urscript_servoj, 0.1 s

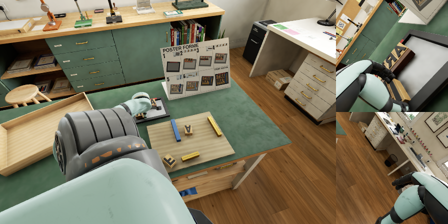R joints 25 33 -10 133 81 -140 89, 413 -224 1061, 0 0 -100, 100 0 0, 81, tips 13 -10 103, 18 89 104, 3 90 105. L joints -25 44 19 92 34 -75 88, 200 665 828, -5 3 -100, -24 -97 -2, 52, tips 12 -6 105, 18 -71 105, 4 -71 105. Torso joints 345. Base. Head 61 46. Camera 49 72 1475, 31 61 -73, 88 -48 -3
servoj([0.4321, 0.5724, -0.1680, 2.3205, 1.4100, -2.4491, 1.5599]) # right
rq_move(0) # right
set_thumb([0.013, -0.010, 0.103]) # right
set_index([0.018, 0.089, 0.104]) # right
set_middle([0.003, 0.090, 0.105]) # right
servoj([-0.4355, 0.7666, 0.3360, 1.6054, 0.5972, -1.3102, 1.5340]) # left
rq_move(91) # left
set_thumb([0.012, -0.006, 0.105]) # left
set_index([0.018, -0.071, 0.105]) # left
set_middle([0.004, -0.071, 0.105]) # left
set_torso([0.345])
set_base([0.000, 0.000, 0.0000])
set_head([1.0705, 0.8057])

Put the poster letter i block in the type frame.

servoj([-0.4636, 0.7121, 0.3381, 1.6539, 0.4194, -1.2486, 1.6067]) # left
rq_move(70) # left
set_thumb([0.012, -0.002, 0.105]) # left
set_index([0.018, -0.072, 0.105]) # left
set_middle([0.004, -0.074, 0.105]) # left
set_base([0.000, 0.000, -0.0004])
